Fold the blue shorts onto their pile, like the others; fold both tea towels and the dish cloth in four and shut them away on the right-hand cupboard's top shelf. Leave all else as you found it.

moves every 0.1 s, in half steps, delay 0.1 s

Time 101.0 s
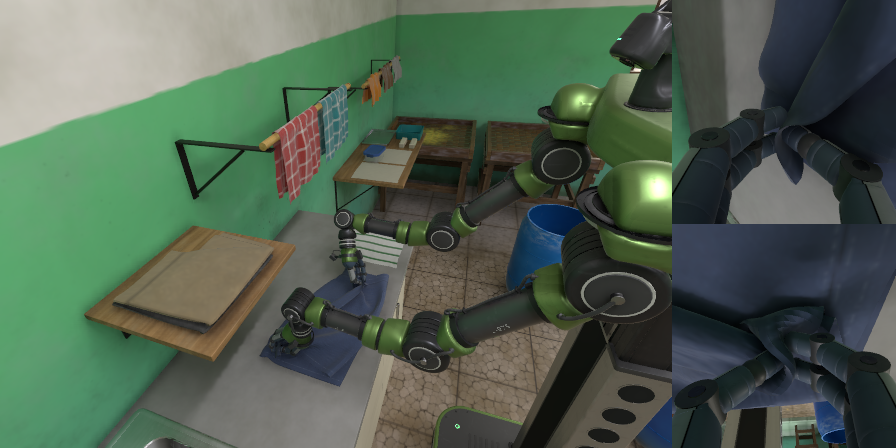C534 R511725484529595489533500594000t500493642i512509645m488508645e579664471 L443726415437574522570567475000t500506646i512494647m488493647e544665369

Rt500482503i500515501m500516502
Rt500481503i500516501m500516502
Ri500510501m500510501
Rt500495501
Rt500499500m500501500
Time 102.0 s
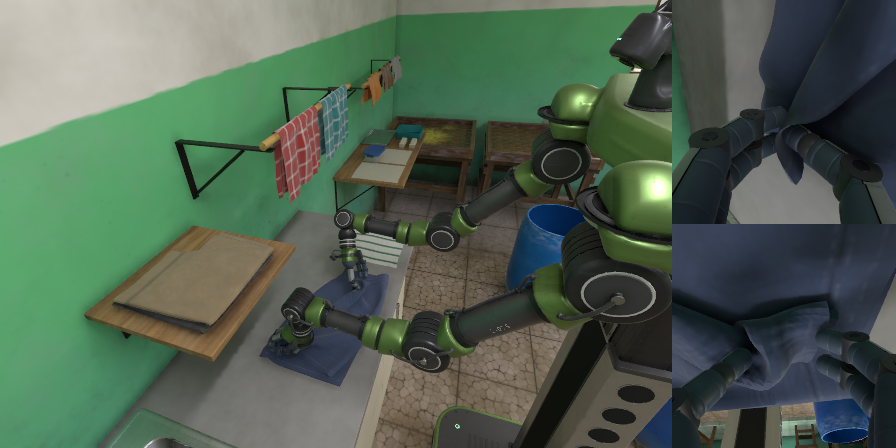C534 R511725484529595489533500594051t500465645i512533646m488534647e579664472 L443726415437574522570567475000t500506646i512494647m488493647e544665369

hold
R498498499i500502500m500501500
R488498504502500505500t500499500
R477496509503500508500t500499500m500501500
R472496511505500510500m500501500
R467496513505500510500t500498500i500501500m500502500
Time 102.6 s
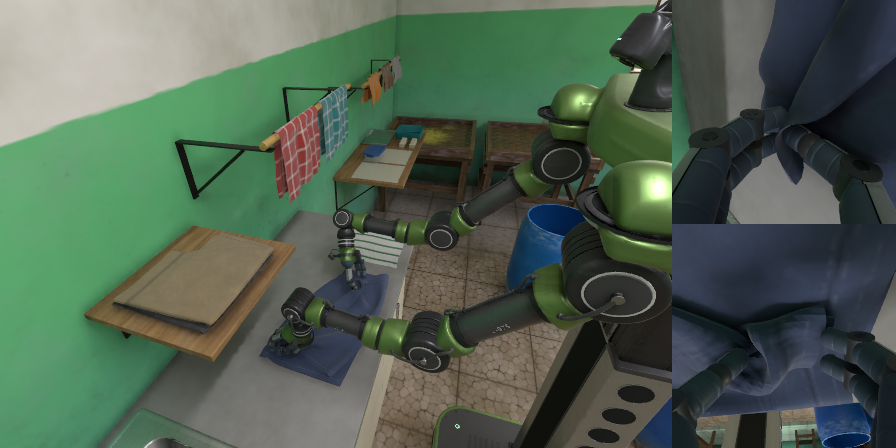C534 R509725485528596490533500594055t500463645i512536646m488536647e578663472 L443726415437574522570567475000t500506646i512494647m488493647e544665369

R467496513504500512500
R467496513504500512500i500501500
R470496512504500512500i500501500
R470494512506500513500t500499500i500502500m500501500
R474492512505500515500
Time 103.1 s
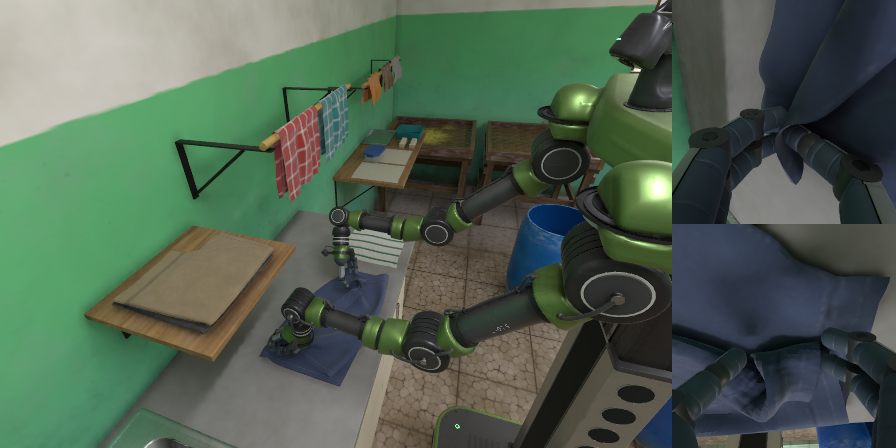C534 R501724488520598493533500594058t500462645i512537646m488537646e575660473 L443726415437574522570567475000t500506646i512494647m488493647e544665369

R477488510506500517500t500498500i500502500m500502500
R479486511507500520500
R479486511507500522500t500498500i500502500m500502500
R479486511507500522500
R479486509507500520500t500498500i500502500m500502500
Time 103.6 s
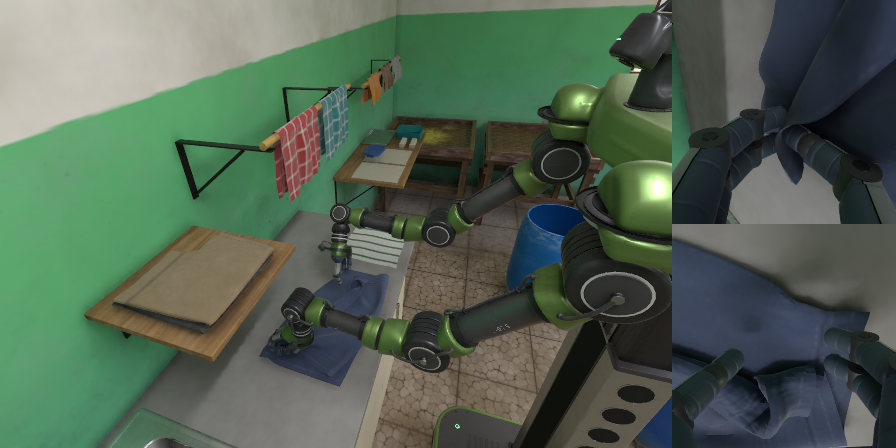C534 R494722491505600498533500594062t500460645i512539646m488539646e576661473 L443726415437574522570567475000t500506646i512494647m488493647e544665369

R479486511507500520500
R481484510507500520500t500498500i500502500m500502500
R492478510507500520500
R501470509507500520500m500502500
R510464508508500518500m500501500
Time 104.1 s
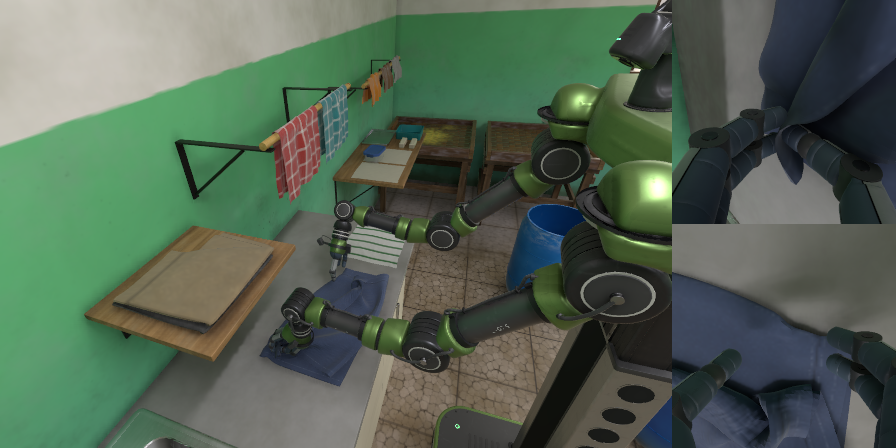C534 R490719494490599504533500594066t500458645i512541646m488541646e580664472 L443726415437574522570567475000t500506646i512494647m488493647e544665369

R510462508506500517500t500499500i500501500m500501500
R510464508506500517500m500501500
R510464508506500519500t500498500i500502500
R510464508506500519500t500499500m500501500 L501498498
R510464508506500517500t500498500m500502500
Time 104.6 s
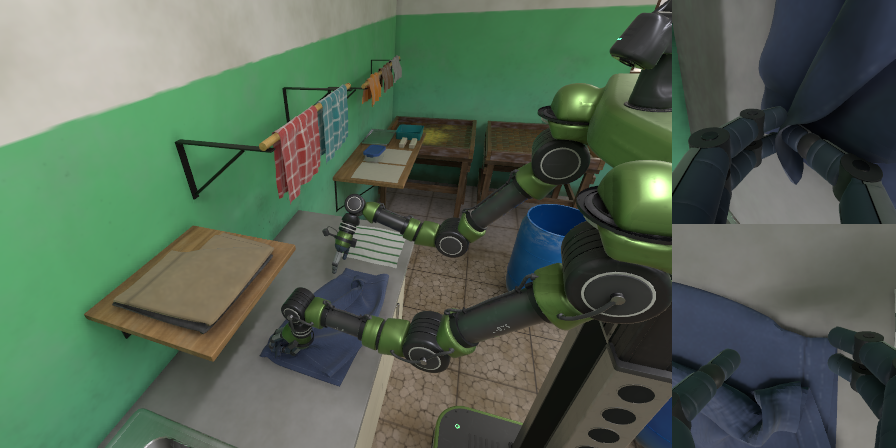C534 R491711496476597509533500594069t500456645i512542646m488542646e587670470 L443726415437574522570567475000t500506646i512494647m488493647e544665369

R510464508506500517500t500499500
R510464508506500517500i500501500
R510464508506500517500t500499500
R510468508507500515500
R507478505505500510500
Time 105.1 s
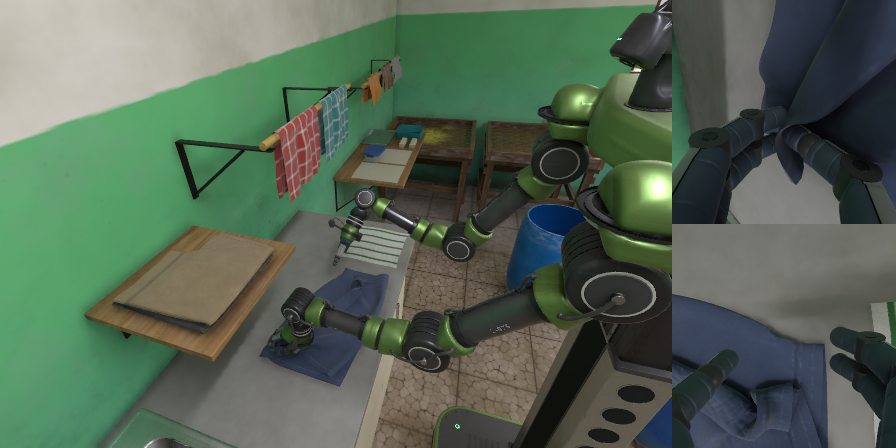C534 R493703498464592513533500594071t500455645i512543646m488544646e593673469 L443726415437574522570567475000t500506646i512494647m488493647e544665369

hold
hold
hold
L495492502501500503500t500480489i500516492m500516492
L490486505t500487493i500511494m500511494
L489484507502500505500t500503498i500497498m500497498
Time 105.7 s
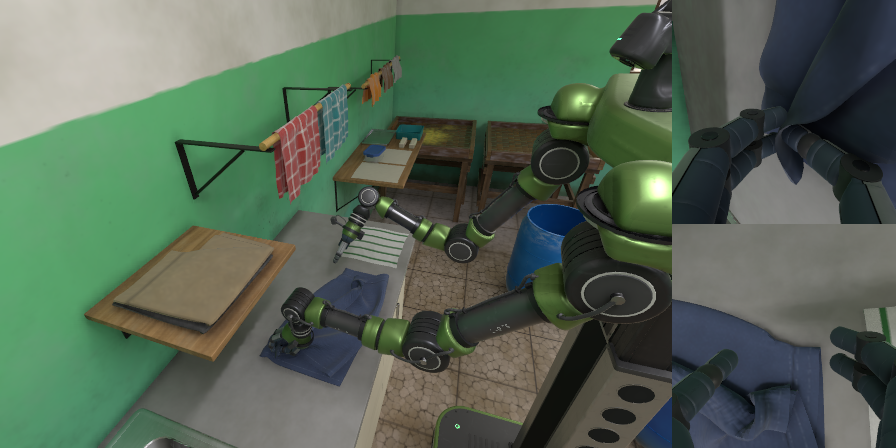C534 R493701499461591514533500594072t500455645i512543646m488544646e595674468 L443726415437574522570567475000t500506646i512494647m488493647e544665369

L492488505502500505500t500503500i500498499m500498499
L494492504503500508500t500513500i500489499m500489499
L494492504503500508500t500509501i500493500m500494500
L494492504503500508500t500517500i500487500m500488500
L493490506502500507500t500505500i500496500m500496500
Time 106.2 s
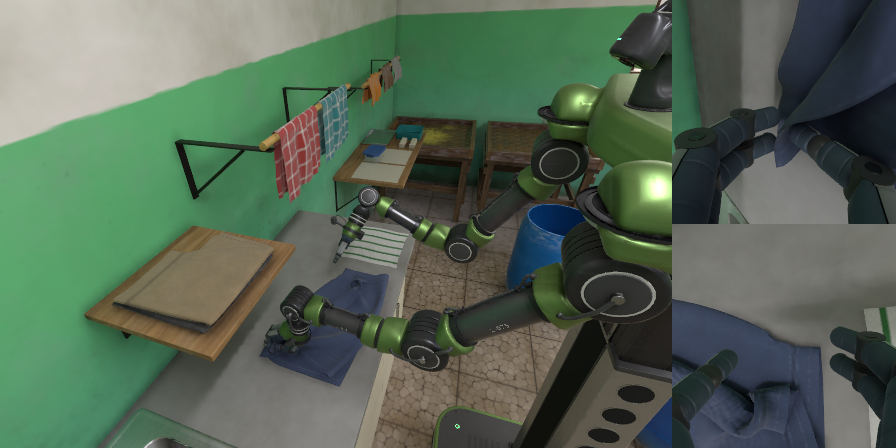C534 R493701499461591514533500594072t500455645i512543646m488544646e595674468 L440723416434571523567570477011t500515645i512487646m488486646e543664369

L493490506502500507500t500508500i500491500m500491500
L494490504502500507500t500503500i500495500m500495500
L494492504502500507500t500506500i500492500m500492500
L494492504503500508500t500504500i500495500m500495500
L496492505t500506500i500494500m500493500
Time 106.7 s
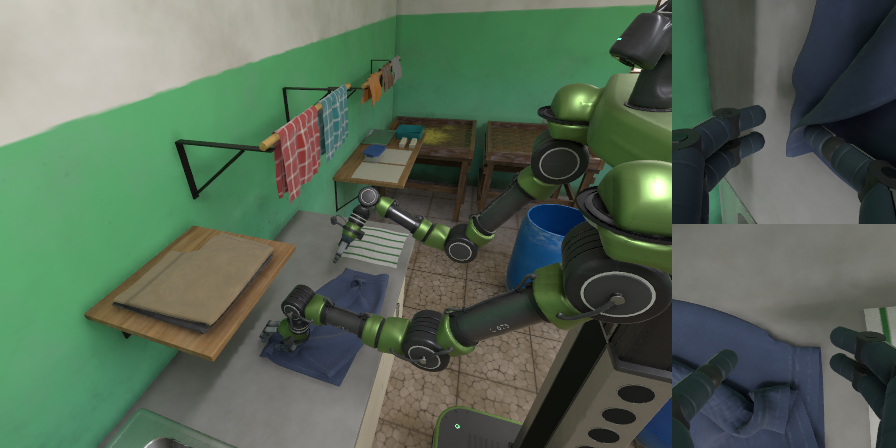C534 R493701499461591514533500594072t500455645i512543646m488544646e595674468 L438722418430567524563574477031t500525645i512477646m488477646e544665370

L496490505502500505500t500504500
L496490505502500507500t500506500i500494500m500494500
L494490504503500508500t500504500
L494492504503500508500t500505500i500494500m500495500
L495490502t500504500
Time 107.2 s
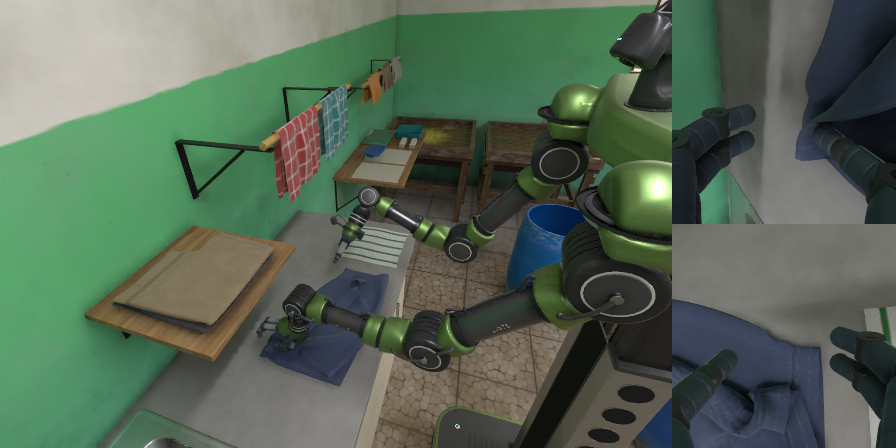C534 R493701499461591514533500594072t500455645i512543646m488544646e595674468 L436720419427563525560578479047t500532645i512469646m488469646e545665370

L497490503502500507500t500505500i500494500m500494500
L496490505502500507500t500504500i500496500
L493492508t500503500i500496500
L486494508t500503500m500497500
L484494509
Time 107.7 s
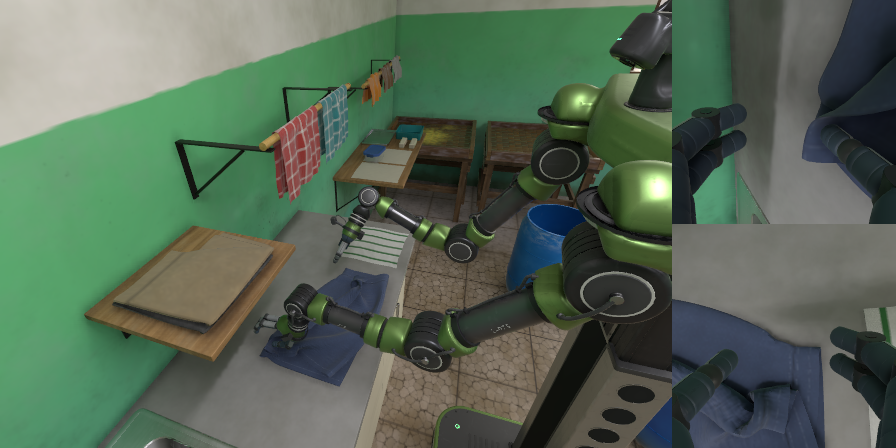C534 R493701499461591514533500594072t500455645i512543646m488544646e595674468 L435718420424559526556580480059t500538645i512463646m488463646e545665370

L483496511t500502500i500498500
L483496511
L485496511
L488496515
L493498519502500501500
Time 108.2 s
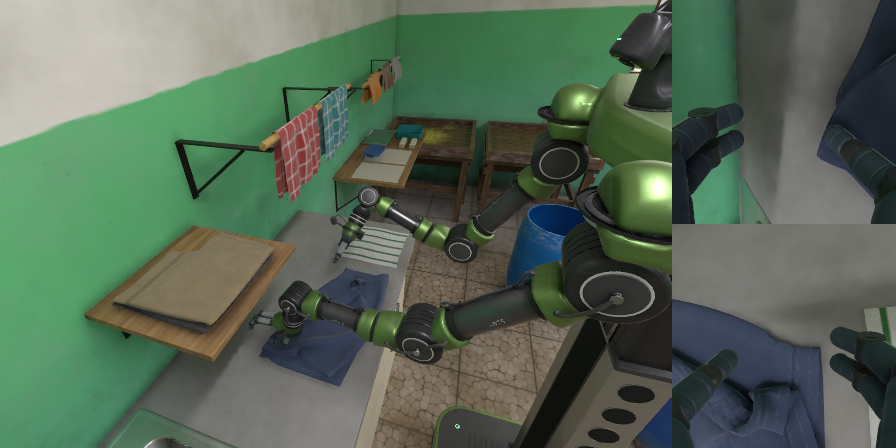C534 R493701499461591514533500594072t500455645i512543646m488544646e595674468 L431718423424559526556581480063t500541645i512461646m488461646e540661372

L493498523
L495500524501500503500
L495498524
L498500523
L498498516
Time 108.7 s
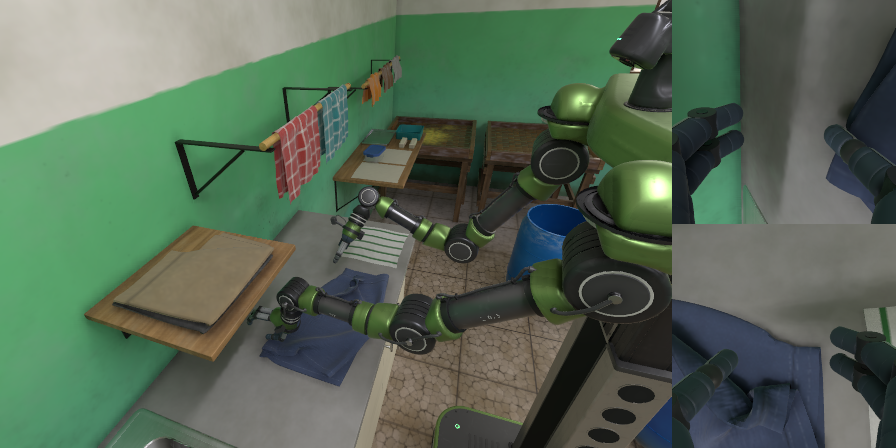C534 R493701499461591514533500594072t500455645i512543646m488544646e595674468 L429718428423558527555581481063t500541645i512460646m488461646e537657376

hold
hold
hold
hold
hold
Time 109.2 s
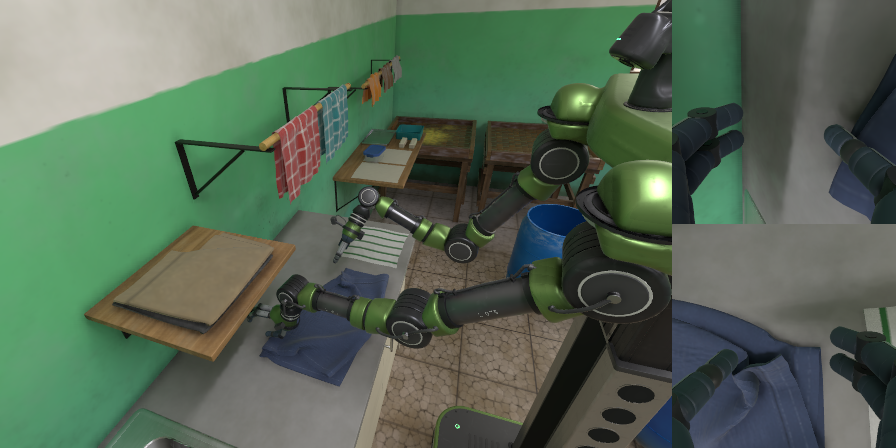C534 R493701499461591514533500594072t500455645i512543646m488544646e595674468 L428718430423558527555581481063t500541645i512460646m488461646e536655377

hold
hold
hold
hold
hold
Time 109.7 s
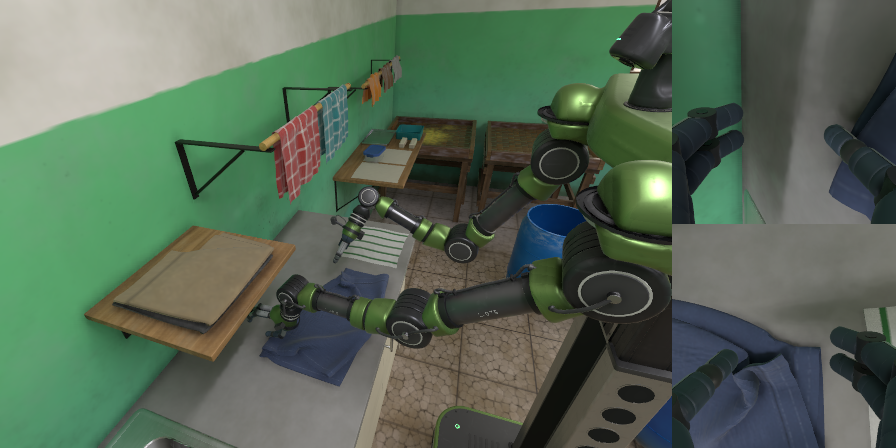C534 R493701499461591514533500594072t500455645i512543646m488544646e595674468 L428718430423558527555581481063t500541645i512460646m488461646e536655377

hold
L514494492501500503500t500497500i500502500m500502500
L526490488t500491500i500509500m500509500
L536488484502500505500t500497500i500502500m500502500
L538486484t500492499i500506500m500506500
L537486488t500495500i500505500m500505500
L533486491t500491500i500509500m500509500
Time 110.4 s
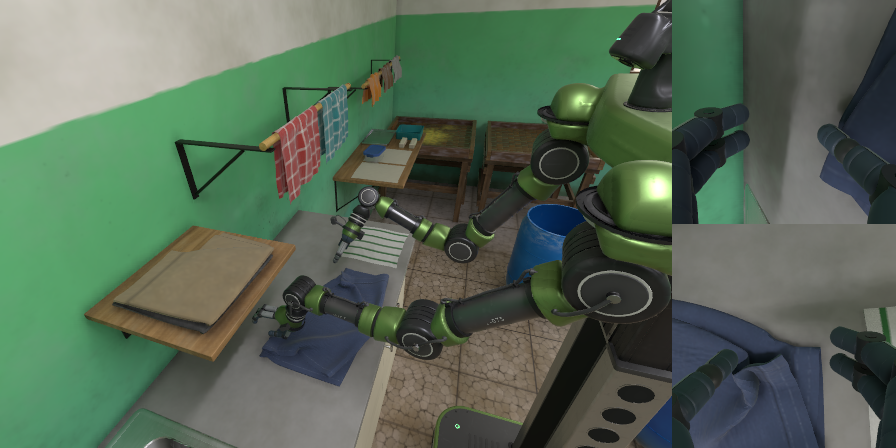C534 R493701499461591514533500594072t500455645i512543646m488544646e595674468 L433717428422556527553583481053t500535645i512465646m488465646e543662374

L531486491t500498500i500501500m500501500
L533486491t500493498i500505499m500505499
L533484491t500495500i500505500m500504500
L533482491t500492500i500509500m500509500
L533484491t500500501i500501500m500501500
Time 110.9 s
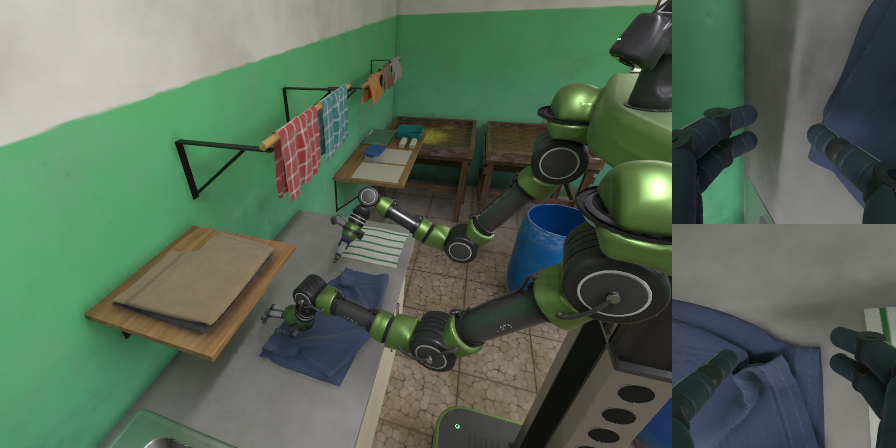C534 R493701499461591514533500594072t500455645i512543646m488544646e595674468 L440714427422556527553583482036t500526644i512472646m488473646e549668371

L533484491t500494498i500505499m500505499
L533486491t500496500i500504500m500504500
L533484491499500497500t500497501i500504501m500503501
L533484491500500496500t500498502i500503501m500503501
L533484491498500495500t500497501i500504501m500504501
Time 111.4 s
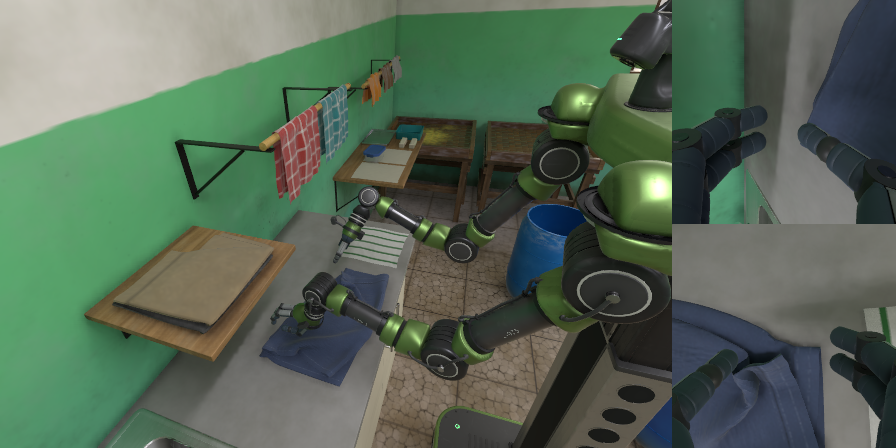C534 R493701499461591514533500594072t500455645i512543646m488544646e595674468 L447711425422556527553583481023t500519645i512479646m488479646e555672368

L533486491498500495500i500505500m500505500
L531484491498500495500t500495498i500504499m500503499
L531482492498500495500t500498500i500503500m500503500
L531484492498500495500t500494498i500504499m500504499
L524490494t500490496i500508497m500508497
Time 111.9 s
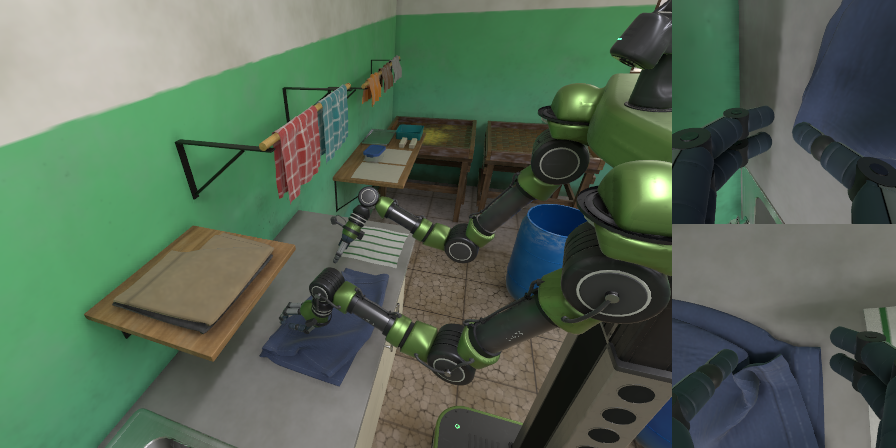C534 R493701499461591514533500594072t500455645i512543646m488544646e594674468 L453708423424559527556580480015t500515645i512484646m488484646e559674367

L512494496501500498500t500501500i500501500m500501500
hold
Lt500507503i500496502
hold
hold
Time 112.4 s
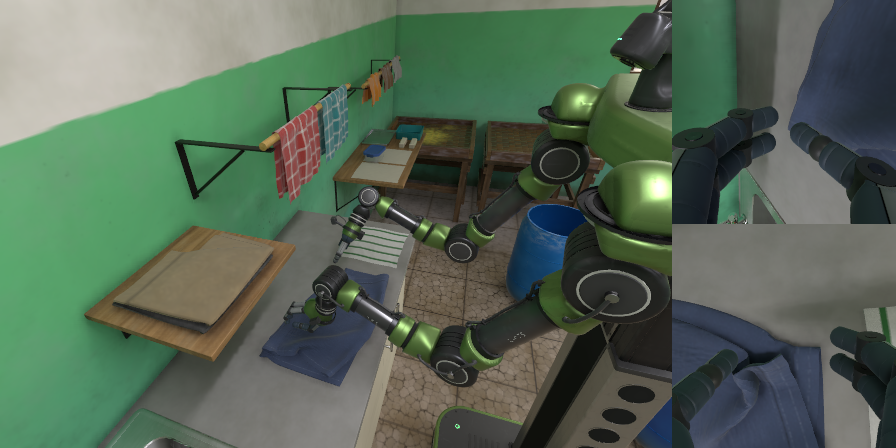C534 R493701499461591514533500594072t500455645i512543646m488544646e594674468 L456706423425561526558579480011t500514645i512487646m488486646e560675367

hold
R503504480499498497500t500503500i500498500m500498500 L505504504499500497500
R502512462498496493500t500508500i500494500m500494500 L509512510497500492500t500499500i500501500
R503518448497494490500t500505500i500495500m500495500 L511516515495500490500
R502520443496494488500t500505500i500495500m500495500 L511516515496500488500
R504520444496494488500t500504500i500495500m500495500 L511518515496500488500m500501500
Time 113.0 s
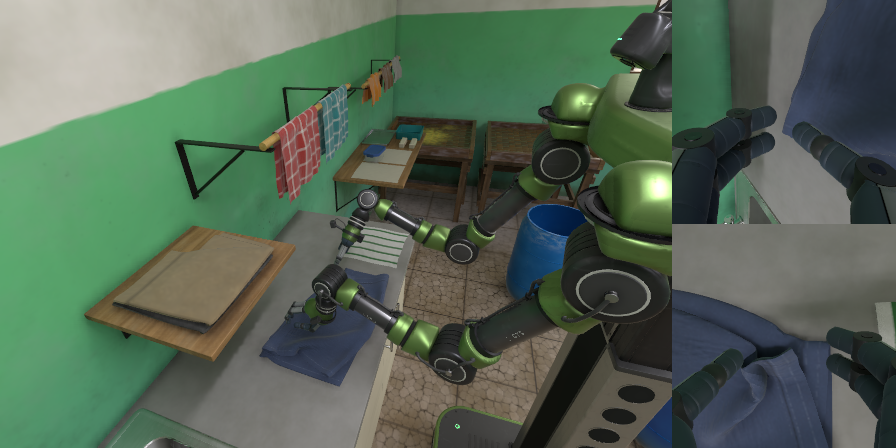C534 R493703494463592513531499595063t500460645i512540646m488540646e594675467 L457708424427564525560577479012t500515646i512486647m488486646e559674368

R502520443496492488500t500503500i500498500m500498500 L511518515495500490500t500499500i500501500m500500501
R504520444495492490500t500509499i500494500m500493500 L511518517495500490500m500501500
R502520443495494490500t500505500m500495500 L511518517495500490500
R504520444496494488500t500505500i500495500m500495500 L511516515496500488500
R503520446496494488500t500504500i500495500m500495500 L511516515498502489500m500501500
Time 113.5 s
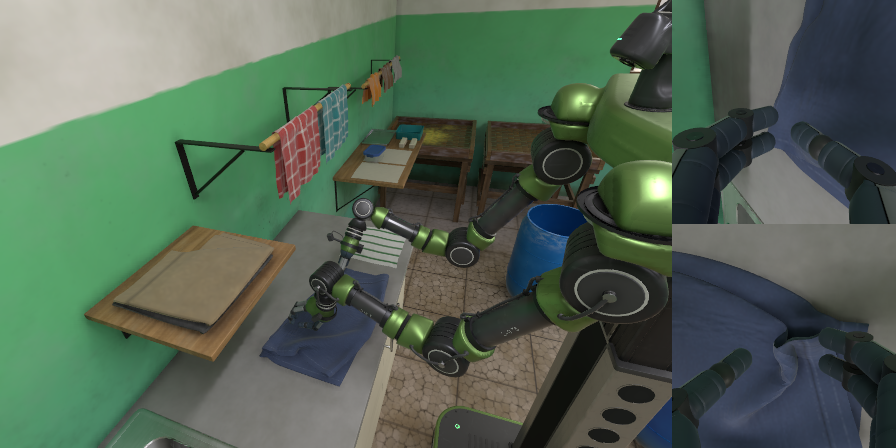C534 R494708482471595508526500596049t500467645i512534646m488534647e593675463 L459713428433571523567571476010t500514646i512487647m488486647e556672371

R502520456498494489500t500504500i500495500m500495500 L509516510497502490500
R502520467497496490500t500504500i500495500m500495500 L507518503497500490500
R502520473497496490500t500504500i500495500m500495500 L505516498497500490500
R503522475497496490500t500504500i500495500m500495500 L505514498497500490500
R502522477497496490500t500504500i500496500m500495500 L505514498497500492500
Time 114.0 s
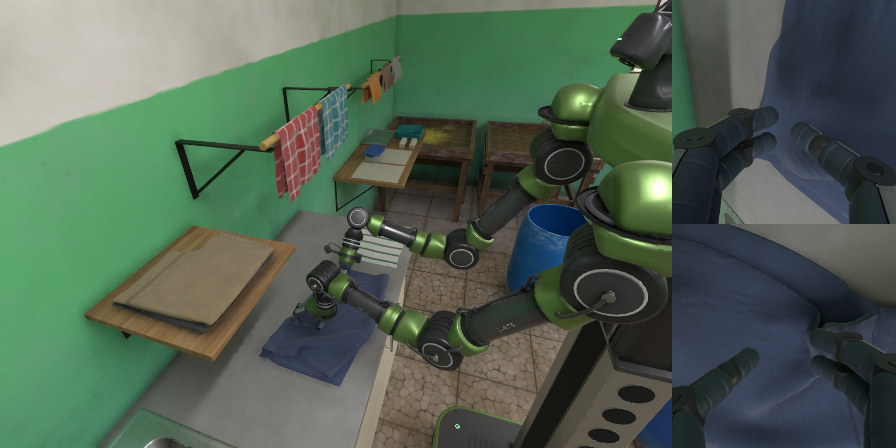C534 R494713473479598505523500597037t500473645i512527646m488527647e591674461 L461717430439576522572565474010t500514646i512487647m488487647e554670373

R502522477497498490500t500504500i500495500m500495500 L505516498497500492500
R502522477497498490500t500504500i500496500m500495500 L503516497497500492500
R502522477499496491500t500504500i500496500m500495500 L503514497497500490500
R502520477499496491500t500504500i500496500m500495500 L505514498497500490500
R501520479499496491500t500504500i500496500m500495500 L505516498497500492500
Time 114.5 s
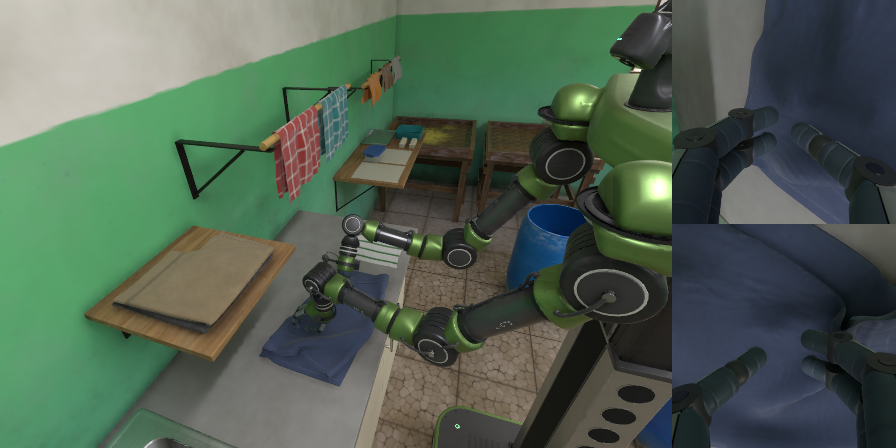C534 R494718468487599503520500598025t500478645i512521646m488520647e588673460 L461721430444581520576559473010t500514646i512487647m488487647e551668375

R503520486498498493500t500504500i500496500m500495500 L506514496498500495500
R502518494t500504500i500496500 L506510496500500496500
R504516501t500501500i500499500m500499500 L507508494
R502514505t500505498i500495498m500495498 L507508494499500497500
R502516505t500502500i500497500m500499500 L507508494499500497500
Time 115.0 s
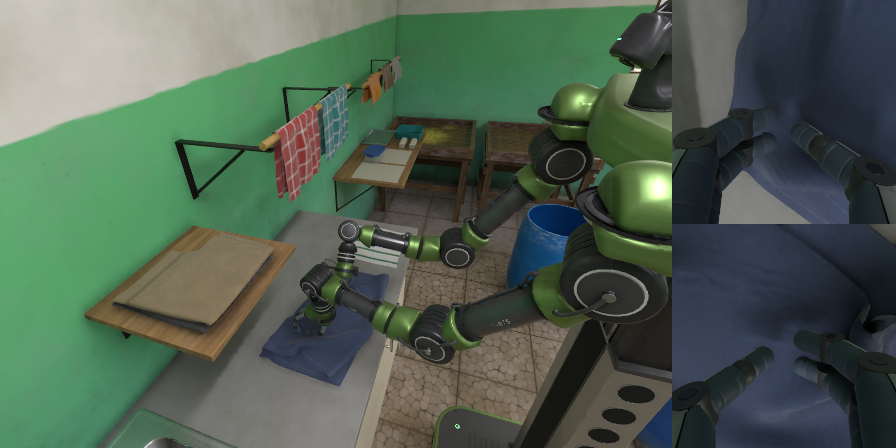C534 R494723465491600502519500598015t500484645i512516646m488514647e587672460 L462724429448583518578555472010t500514646i512487647m488487647e550667375

R502516505t500504499i500497499m500497499 L506508496499500497500
R502516505t500500501i500500501m500500501 L506508496499500497500
R503514508t500503499i500498499m500497499 L507508494499500497500
R505510515t500509496i500493497m500492497 L511506487
R507504522t500501500i500499500m500499500 L520502482500500500500
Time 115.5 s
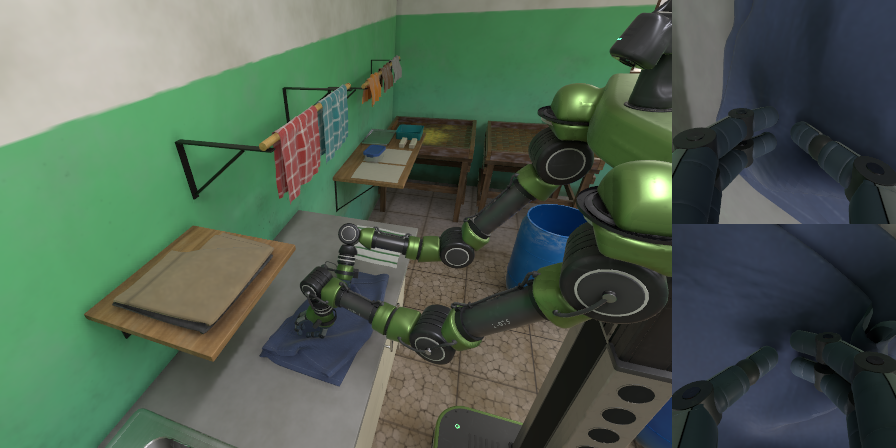C534 R495727467491600502519500598009t500487644i512513646m488512646e587672460 L463726428450585518580553471010t500514646i512487647m488487647e550667375

R506500528t500505498i500496499m500496499 L524498477
R506498528t500496503i500503502m500503502 L526498476501500503500
R506498519t500495503m500504502 L518498481
R505498510t500495503i500503502
Rt500497501
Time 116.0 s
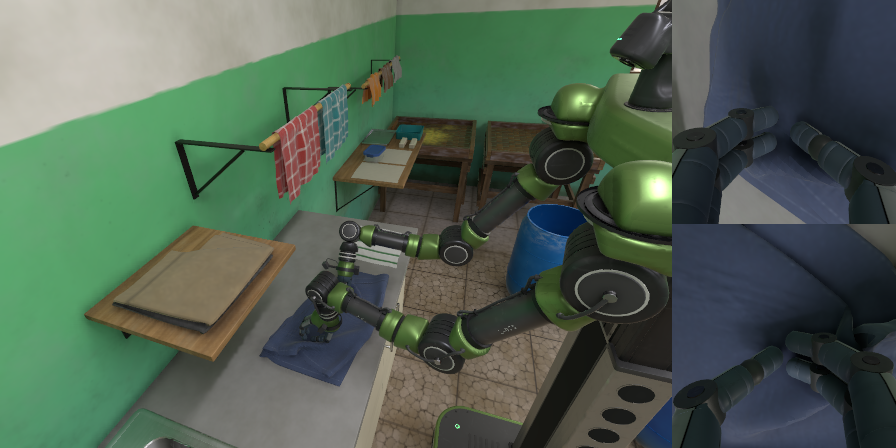C534 R495728472491600502519500598004t500489644i512511645m488509646e587671462 L467726424449584518579554472010t500514646i512487647m488487647e555671371

hold
Rm500501500
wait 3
R503498497
hold
hold
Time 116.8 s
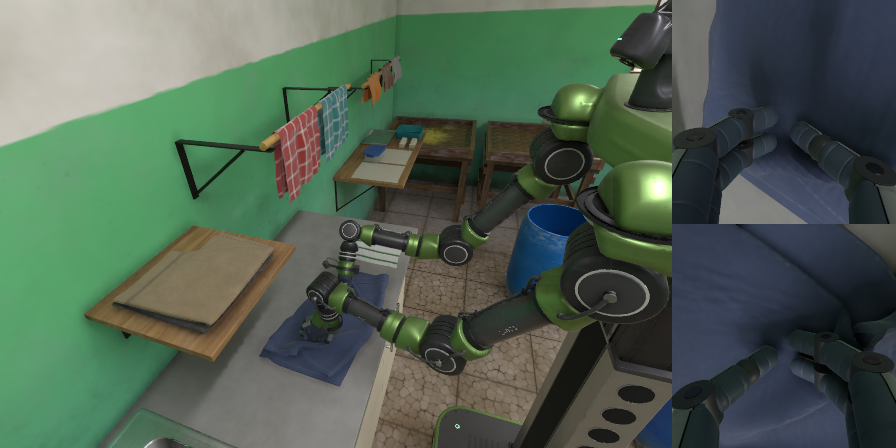C534 R496728473491600502519500598009t500486645i512513647m488512647e587671462 L468726424449584518579554472010t500514645i512487647m488487647e555671371

hold
R503498510 L510498491
R505498521 L517498483
R506496530 L524498477
R508498531 L524498475501500503500
R507498533 L527500474
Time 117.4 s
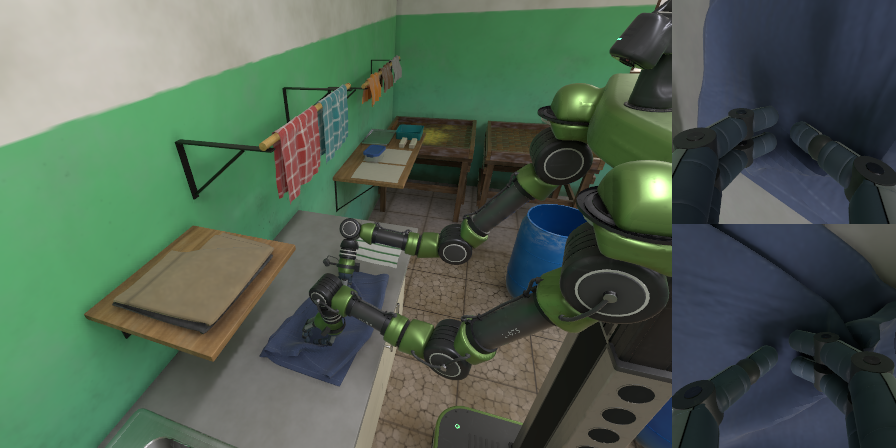C534 R496727476491600502519500598009t500486645i512512647m488512647e587671464 L470726421449584518579554472010t500514645i512487647m488487647e557673369

R509498533 L524498475
R507498533m500501500 L524498475
R507498533 L524498475501500503500
R507498533m500502500 L524500475
R507498533m500503501 L526500476
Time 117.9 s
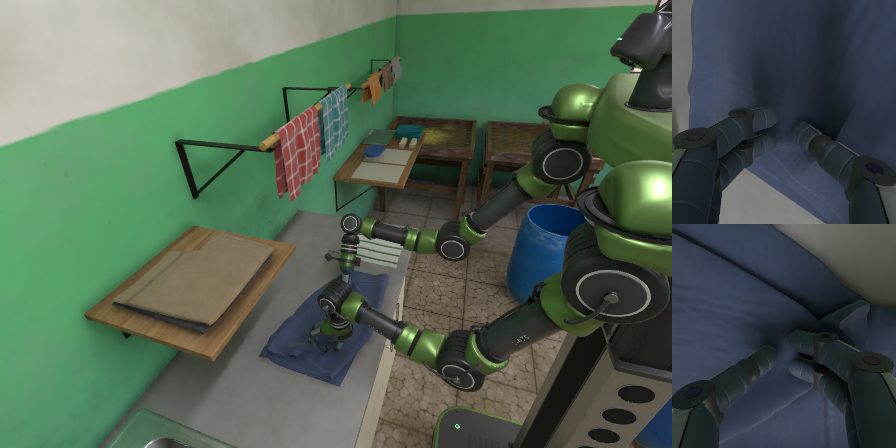C534 R497727483491600502519500598008t500486645i512512647m488511646e586670467 L475726416448583519578556472010t500514645i512487647m488487647e563677365

R507498533 L524498475499500502500
R507498533 L526498476
R508498531m500504501 L524498477501500503500
R508500531 L524500477
R507498533m500504502 L524500475
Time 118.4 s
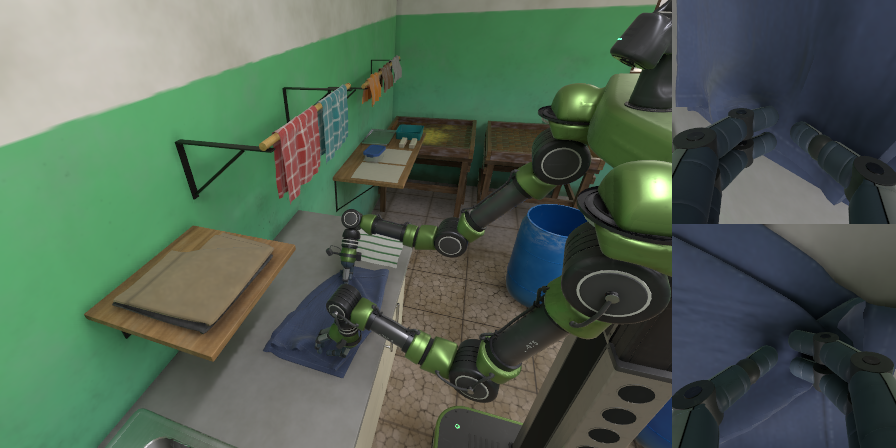C534 R498727490491600502519500598008t500486645i512512647m488512646e585669470 L480726411447582519578557472010t500514645i512487647m488487647e569680361

R507498533 L524498475499500502500
R507498533 L524498475
R508500531m500503501 L524498475501500503500
R508498531 L526500476
R507498533 L526498476
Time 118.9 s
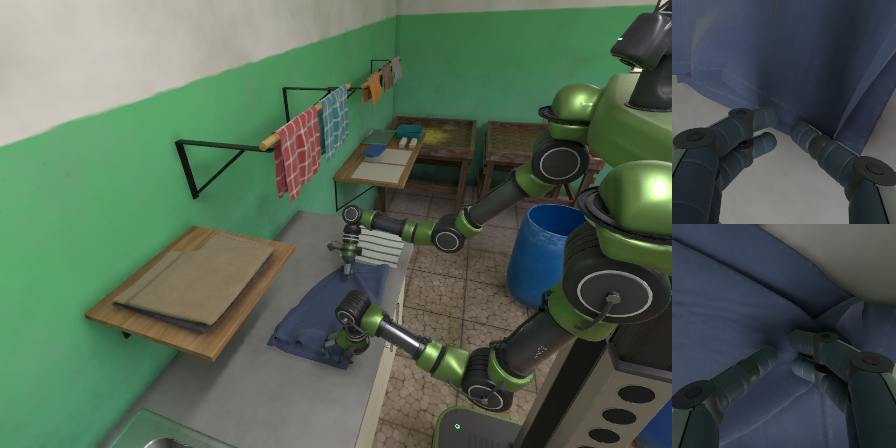C534 R500727498491600502519500598009t500486645i512512647m488513647e585667473 L485726406446582519577558472010t500514645i512487647m488487647e575682356

R507498533 L526500476499500502500
R508496531t500498500i500503500m500505501 L524496477501500503500t500501500i500499500m500499500
R506482524502504507500i500502500 L520486480502500507500
R506464517505506515500t500497500i500504500m500507500 L516472485505500510500t500502500i500498500m500498500
R506450513505508521500 L518464487505500515500
